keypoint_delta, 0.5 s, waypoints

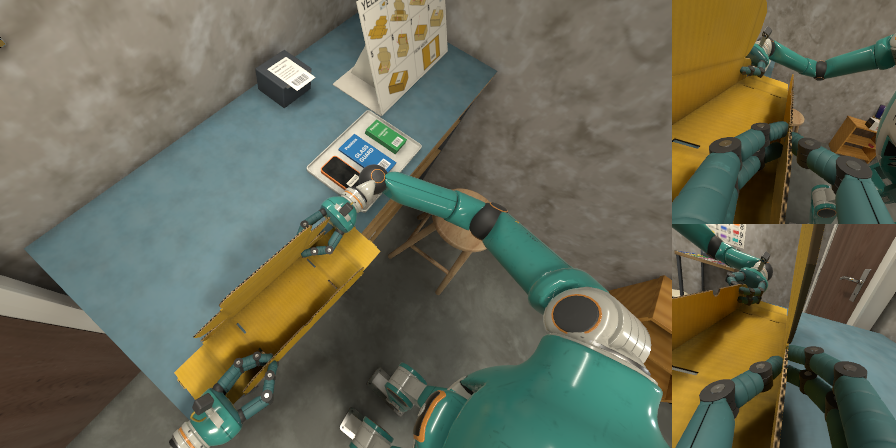R -2 658 241, -68 19 -71, -73 -32 60, 0, tips 0 -8 145, 12 9 145, -12 4 146. L -59 655 7, 67 20 71, 74 -27 -62, 0, tips 0 9 144, 12 -3 146, -12 -7 145. Base. Camera 1552, 10 90 42, 99 -11 0

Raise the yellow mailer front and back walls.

R520499476480521525485509520t500521488i500480491m500485492 L483496521517508477515525478t500479488i500515492m500518491 B501500500
